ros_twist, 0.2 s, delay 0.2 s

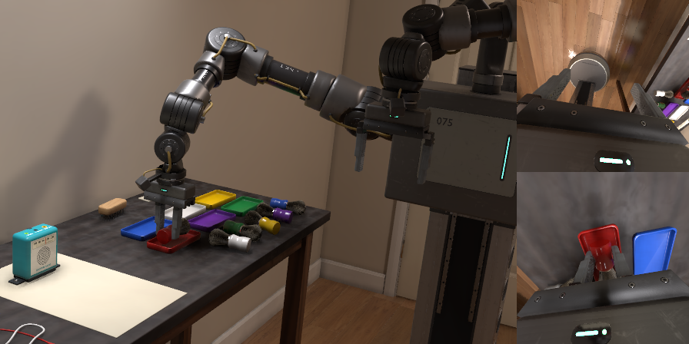R 386 -607 38, 0 0 -100, 1 -100 0, 32. L 449 -87 301, 0 0 -100, 0 -100 0, 110. Camera 1731 254 622, -87 -42 -26, -45 89 9

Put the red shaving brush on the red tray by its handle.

right_twist: {linear: {x: 0.001, y: -0.001, z: -0.015}, angular: {x: 0.00, y: 0.00, z: 0.00}}
right_gripper: {position: 0.000}
left_twist: {linear: {x: 0.000, y: 0.000, z: 0.000}, angular: {x: 0.00, y: 0.00, z: 0.00}}
left_gripper: {position: 0.110}
